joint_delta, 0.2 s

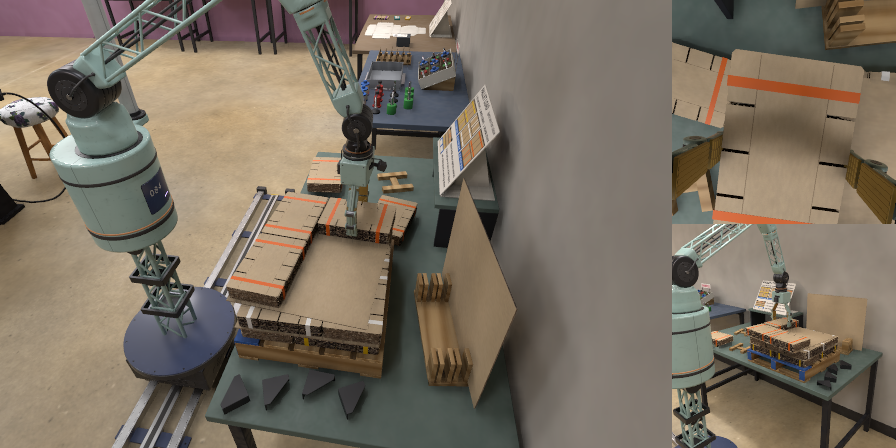R joints -3 56 103 1 21 9, 809 48 225, 1 0 -100, -10 -99 0, 150. Torso joints 344. Base. Camera 939 -1007 1055, -15 76 -63, 99 17 -3

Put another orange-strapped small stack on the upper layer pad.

R500502502501496499491 B500500500
